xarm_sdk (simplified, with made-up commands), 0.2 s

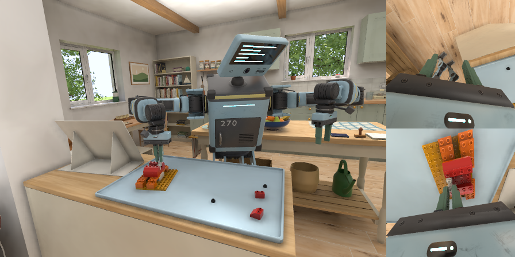R 457 -393 101, 1 0 -100, -11 -99 0, 8. L 409 320 152, 1 1 -100, 57 -82 0, 60. Base. Camera 1280 -174 407, -98 -8 -21, -7 100 -5
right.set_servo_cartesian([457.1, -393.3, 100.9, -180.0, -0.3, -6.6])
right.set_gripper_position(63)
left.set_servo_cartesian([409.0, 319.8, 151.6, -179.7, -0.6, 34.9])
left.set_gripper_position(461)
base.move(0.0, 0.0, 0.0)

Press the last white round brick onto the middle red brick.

right.set_servo_cartesian([457.1, -393.3, 95.0, -180.0, -0.3, -6.6])
right.set_gripper_position(1)
base.move(-0.1, -0.1, 0.0)
